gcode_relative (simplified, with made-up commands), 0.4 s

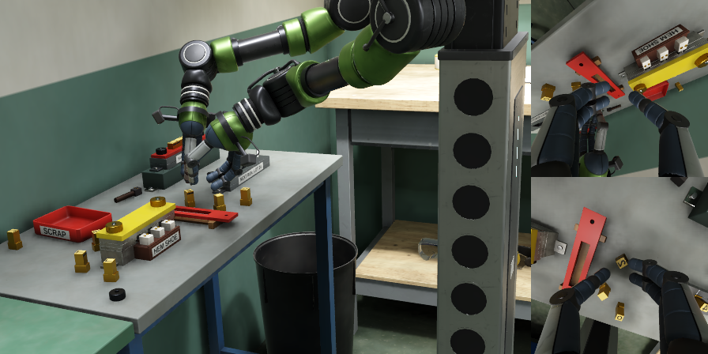R 474 74 78, 14 8 -99, 45 -89 -1, 25, tips 0 -22 145, 12 21 147, -12 21 147. L 362 202 112, 57 -4 -82, 48 82 30, 26, tips 0 22 145, 12 -21 147, -12 -21 146. Base. Camera -311 1343 519, 41 -86 -30, -91 -41 -6

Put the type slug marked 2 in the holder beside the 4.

T1 G91 G1 X0.0 Y-1.5 Z-1.6 A0.0 B0.0 C0.0 S25.3
T2 G91 G1 X-0.5 Y-0.5 Z-0.8 A-0.1 B0.0 C0.0 S26.0
